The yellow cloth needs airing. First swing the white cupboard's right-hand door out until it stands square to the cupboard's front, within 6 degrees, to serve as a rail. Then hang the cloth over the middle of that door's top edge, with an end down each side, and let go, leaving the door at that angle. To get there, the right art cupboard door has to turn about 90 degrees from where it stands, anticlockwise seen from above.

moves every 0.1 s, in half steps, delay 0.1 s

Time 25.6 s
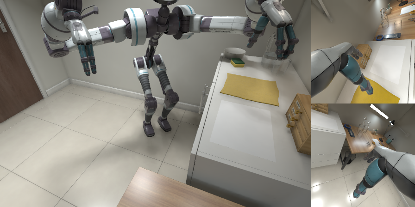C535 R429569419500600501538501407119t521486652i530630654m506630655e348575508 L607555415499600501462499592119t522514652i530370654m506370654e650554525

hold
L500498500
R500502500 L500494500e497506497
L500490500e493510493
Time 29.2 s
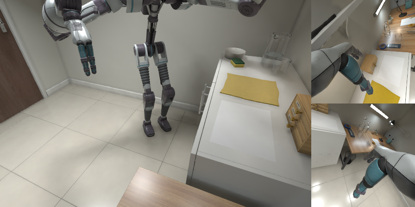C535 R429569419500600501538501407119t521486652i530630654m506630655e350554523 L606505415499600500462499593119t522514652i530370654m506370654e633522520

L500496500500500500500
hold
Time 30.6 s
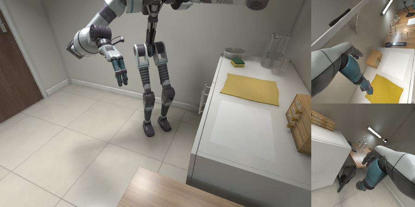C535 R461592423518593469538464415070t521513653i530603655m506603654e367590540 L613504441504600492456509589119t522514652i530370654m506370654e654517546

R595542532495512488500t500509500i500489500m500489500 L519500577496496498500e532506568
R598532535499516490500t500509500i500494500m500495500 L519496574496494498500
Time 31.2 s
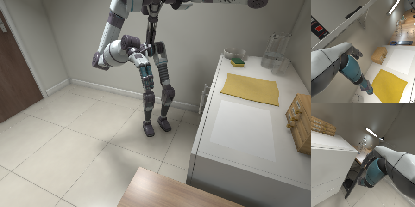C535 R492603434523591465520461410043t521525653i530588655m506589655e401618548 L619504464507599486451516586119t522514652i530370654m506370654e664518567

R599514545517524495500t500502500i500501500m500499500 L506498524500498500500
R599516545517524495500i500502500m500501500e634534507 L505500514500498500500
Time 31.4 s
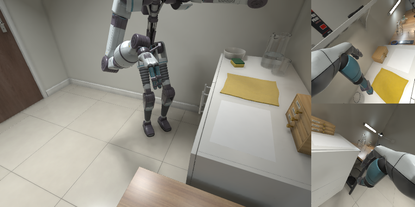C535 R502605439522592469511466407039t521527653i530586655m506588654e417624549 L620503468508599486451516586119t522514652i530370654m506370654e665518571

R597514544517524495500m500501500e593516477
R596514545519526494500m500501500e558500444
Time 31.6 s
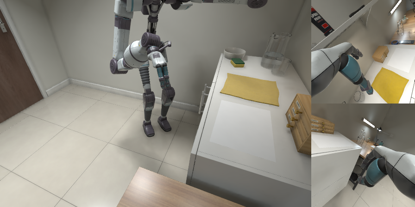C535 R513607444521594472502471404038t521529653i530587655m506587654e431628550 L620503470508599485450517585119t522514652i530370654m506370654e665518573

R594516544519524494500e546492428
R594516544517524495500e555490433
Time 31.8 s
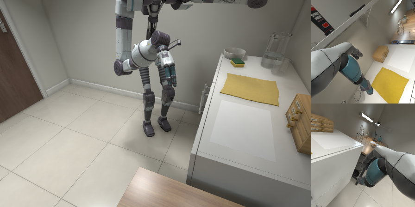C535 R523608449521595476492477403040t521528653i530588655m506588654e438628545 L621503470508599486450516585119t522514652i530370654m506370654e665518573

R596516545517524495500e586498467
R594516544517524492500e609504503
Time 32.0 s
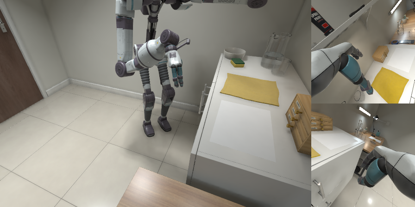C535 R533610454521596480483483403040t521528653i530588655m506588654e443627538 L620503470508599486450516585119t522514652i530370654m506370654e665518573

R593524542517522492500e612504525
R584532532514518495500e592500527
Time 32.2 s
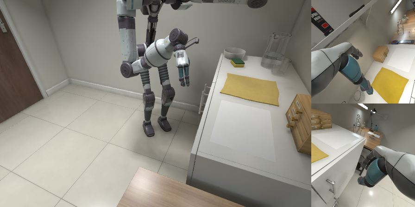C535 R543612459522596484473490404040t521528653i530588655m506588654e455628538 L620504470508599486450516585119t522514652i530370654m506370654e665518572

R573542520510514496500
R558552510507510499500
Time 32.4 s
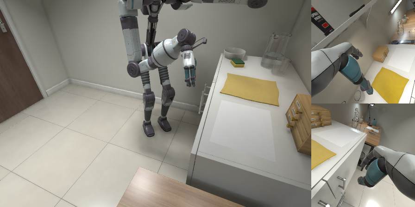C535 R553615463523596487466496406040t521528653i530588655m506588654e465628541 L621503470508599486450516585119t522514652i530370654m506370654e665518572

R545558505504506499500e509496492
R535556500501504499500e487496474
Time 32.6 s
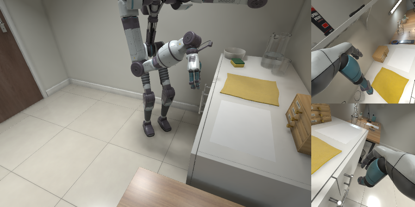C535 R559621464523597489462498407040t521528653i530588655m506588654e471627544 L620503470508599486450516585119t522514652i530370654m506370654e665518572

R527554494501502499500e491498487
R523554493e498502504
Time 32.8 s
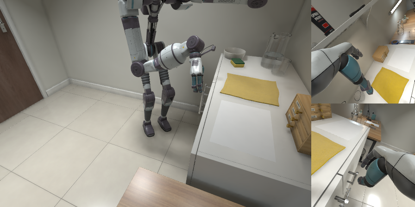C535 R563627464523597489460499408040t521528653i530588655m506588654e470627541 L621503470508599486450516585119t522514652i530370654m506370654e665518573

R520550492e498502507
R516544494
